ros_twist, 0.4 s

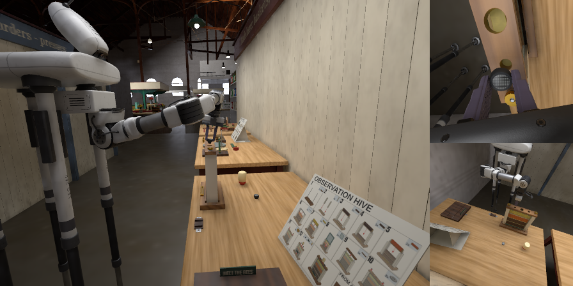R 654 248 361, -19 0 -98, 98 -1 -19, 28. Base. Camera 635 -913 560, 4 98 -19, 100 -4 -3

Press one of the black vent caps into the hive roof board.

twist: {linear: {x: 0.000, y: -0.001, z: -0.005}, angular: {x: 0.00, y: 0.00, z: 0.00}}
gripper: {position: 0.000}
cmd_vel: {linear: {x: 0.000, y: 0.000}, angular: {z: 0.000}}
